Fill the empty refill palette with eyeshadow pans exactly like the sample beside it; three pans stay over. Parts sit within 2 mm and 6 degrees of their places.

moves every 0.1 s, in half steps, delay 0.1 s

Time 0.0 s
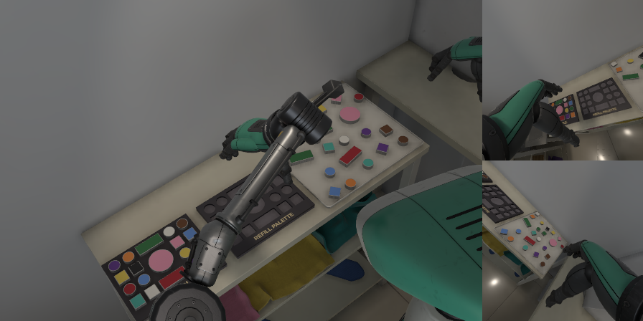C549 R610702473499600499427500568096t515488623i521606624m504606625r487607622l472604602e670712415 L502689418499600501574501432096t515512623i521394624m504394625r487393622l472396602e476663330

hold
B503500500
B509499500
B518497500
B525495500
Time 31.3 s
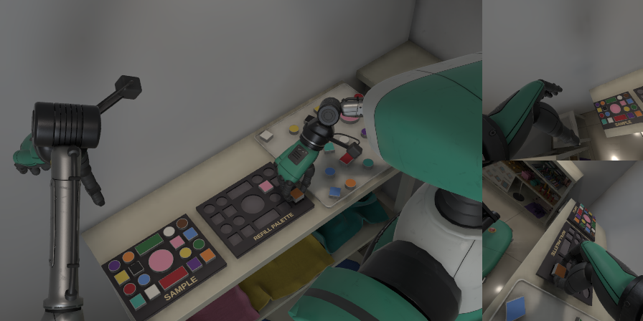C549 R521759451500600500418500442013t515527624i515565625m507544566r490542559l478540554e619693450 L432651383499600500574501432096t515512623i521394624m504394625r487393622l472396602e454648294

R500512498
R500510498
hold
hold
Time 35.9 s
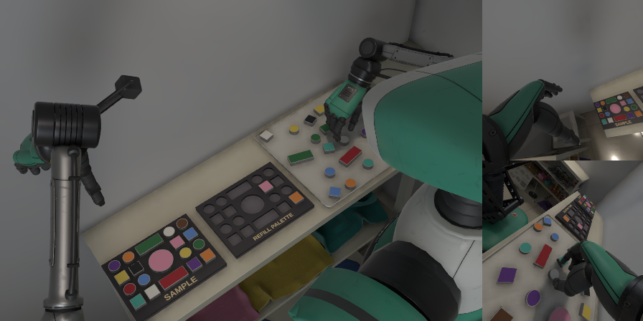C549 R555756495499600500425499434020t515522624i515572625m506544574r491540566l479539559e624685454 L432651383499600500574501432096t515512623i521394624m504394625r487393622l472396602e454649294

hold
hold
hold
hold
R500512500
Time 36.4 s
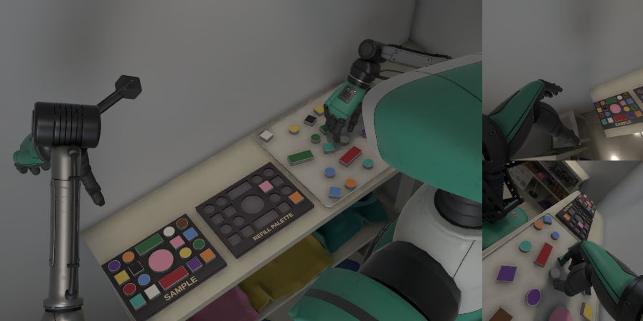C549 R555757495499600500425499434020t515522624i515572625m506544574r491540566l479539559e623686454 L432651383499600500574501432096t515512623i521394624m504394625r487393622l472396602e454649294

R500522500
R500522498
R500514500t500502500i500498500
R500510500
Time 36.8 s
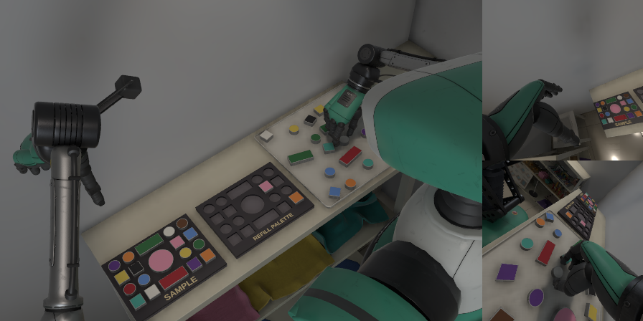C549 R555761495499600500425499434020t515522624i515572625m506544574r491540566l479539559e621687453 L432651383499600500574501432096t515512623i521394624m504394625r487393622l472396602e454649294

Rt500506499i500494499m500500498r500500499l500501499
Rt500502500i500498500m500500501r499500500l500500501
Rt500503500i500497500m500500499l500501500
Rt500499501i499501501m500500501r500500501l500500501
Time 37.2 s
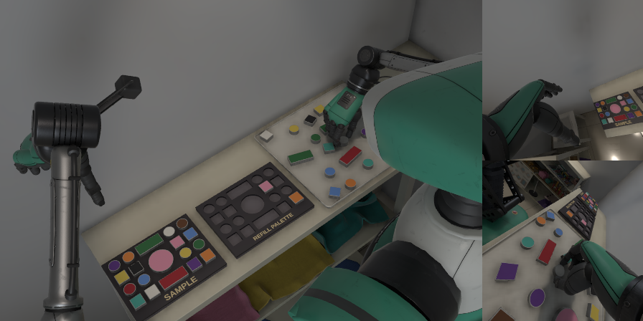C549 R555762495499600500425499434014t515527624i516568625m506543574r490540566l479539559e621688453 L432651383499600500574501432096t515512623i521394624m504394625r487393622l472396602e454649294

Rt500503500i499497500
Rt500504500i500496500
Rt500505500i500495500
Rt500501500i500498500
Rt501505498i501494498m500500499r500500498l500500499
Rt501510497i502489497m500500497r500500497l501500497
Rt501511497i502489497
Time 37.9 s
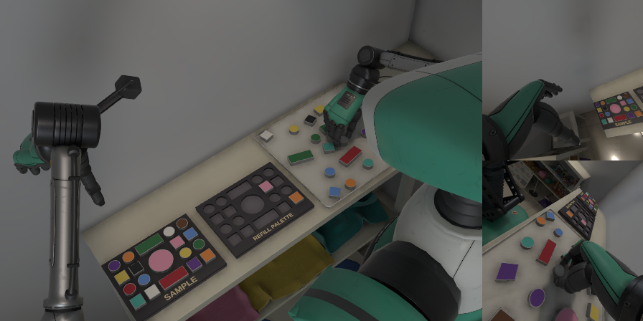C549 R555762495499600500425499434012t515528625i515566626m506543574r490541566l479539559e621688453 L432651383499600500574501432096t515512623i521394624m504394625r487393622l472396602e454649294

R500492500t501511497m500500497r500500497
R500482500m500500497r500500497l501501497
R499472498t501511497m500500497
R493468496m500500497r500500497
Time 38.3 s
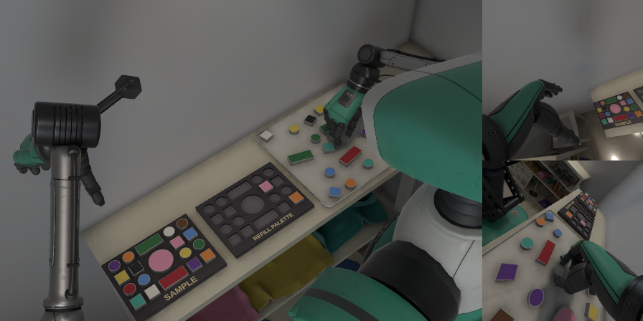C549 R555760495499600500425499434011t515529624i516565625m506544570r490540562l479539556e622687453 L432651383499600500574501432096t515512623i521394624m504394625r487393622l472396602e454649294

R478472490500502500500m500500497r500500497l500500498e505486505
R459478481500504500500
R443486473500504500500m500500497r499501497l500500498
R428492465500504500500
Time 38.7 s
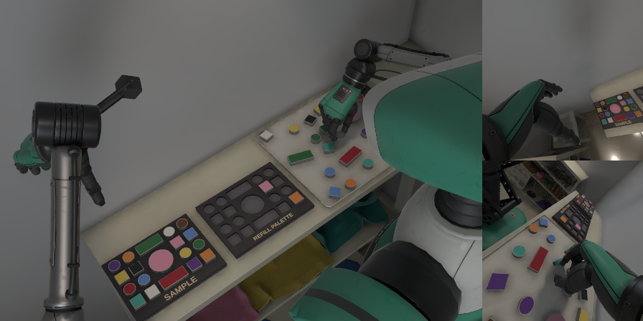C549 R551755493500600500424500435011t515529624i516565625m507544566r491540559l479540553e623685454 L432651383499600500574501432096t515512623i521394624m504394625r487393622l472396602e454649294

R419496461500504502500
R413498459500504502500m500501498r500501499l500501499
R413498459
R414500457500504500500
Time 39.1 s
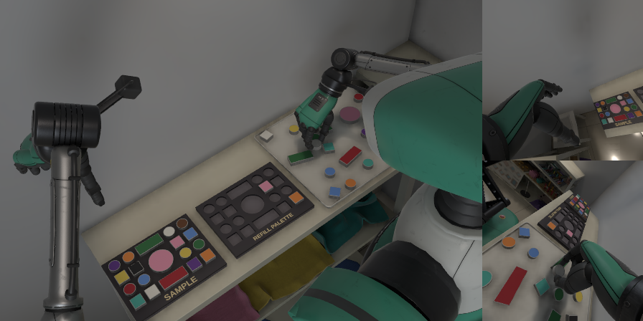C549 R534754485499600500422499438011t515529624i516566625m507544564r490541557l479540552e616689454 L432651383499600500574501432096t515512623i521394624m504394625r487393622l472396602e454649294

R413500459r500501499l500501499
R413498459501504502500e447510499
R415498460501504502500
R421500463502504500500
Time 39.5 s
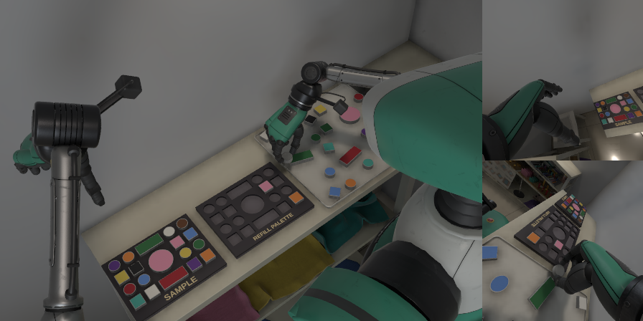C549 R515754476499600500420499439011t515529624i516566625m507545563r490542556l478542551e604692454 L432651383499600500574501432096t515512623i521394624m504394625r487393622l472396602e454649294

R434508467500504500500
R449512474500504502500
R469520484
R484522492
